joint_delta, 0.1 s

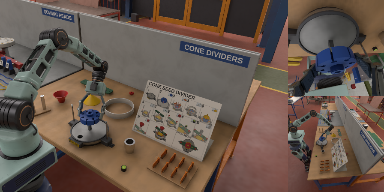R joints -24 58 -19 79 4 88 -18, 423 48 971, -64 -30 -71, 42 -91 0, 105. Torso joints 449. Base. Camera -275 -724 1714, 72 46 -52, 56 -83 5

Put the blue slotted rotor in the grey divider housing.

R502522504494511493516489 B500500500
